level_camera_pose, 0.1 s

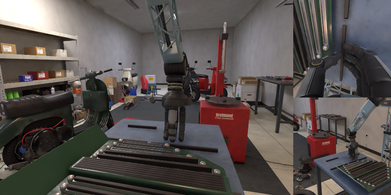R 99 275 648, -7 97 -25, 25 26 93, 8, tips 0 -13 176, 30 12 178, 0 19 178, -30 13 178. Camera 1142, 0 18 98, 100 2 0
R525569412493597475525526593008t500500500i500500500m500500500r500500500

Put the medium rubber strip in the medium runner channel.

R524570412
